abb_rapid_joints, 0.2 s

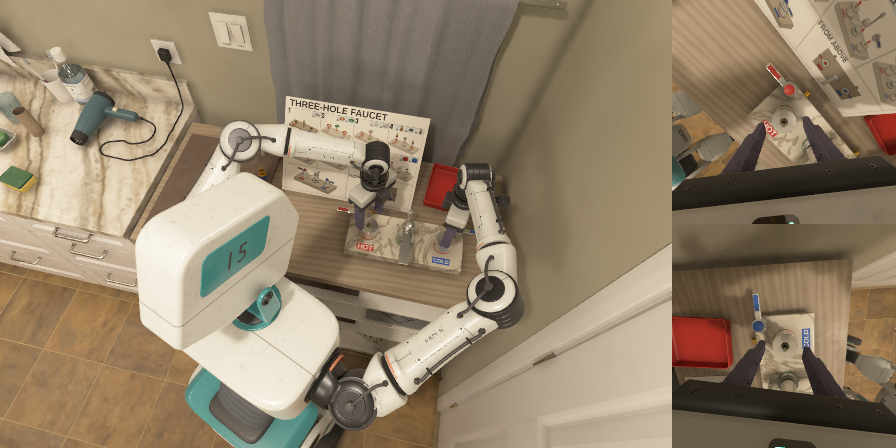R joints 116 26 -122 68 118 -81 114, 574 -217 114, 1 0 -100, -99 -16 -1, 67. L joints 118 3 -117 73 -55 77 -42, 491 -8 119, 0 0 -100, 98 -20 0, 67. Torso joints 293. Base. Camera -54 -275 1115, 41 29 -86, 56 -83 -1
T_ROB_R: MoveAbsJ [115.7,26.3,-122.5,68.1,118.5,-80.7,113.7], vmax, fine, tool0;
T_ROB_R: g_MoveTo 67.1;
T_ROB_L: MoveAbsJ [118.1,2.6,-116.8,72.9,-54.9,77.2,-42.1], vmax, fine, tool0;
T_ROB_L: g_MoveTo 67.1;
Set_torso [292.9];
Set_base [0.0,0.0,0.0];

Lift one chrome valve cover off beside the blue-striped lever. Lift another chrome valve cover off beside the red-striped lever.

T_ROB_R: MoveAbsJ [113.7,26.7,-123.9,70.1,117.9,-77.1,114.8], vmax, fine, tool0;
T_ROB_L: MoveAbsJ [115.6,1.9,-118.4,74.5,-56.6,73.6,-43.1], vmax, fine, tool0;
Set_torso [291.9];
Set_base [0.1,0.1,0.0];
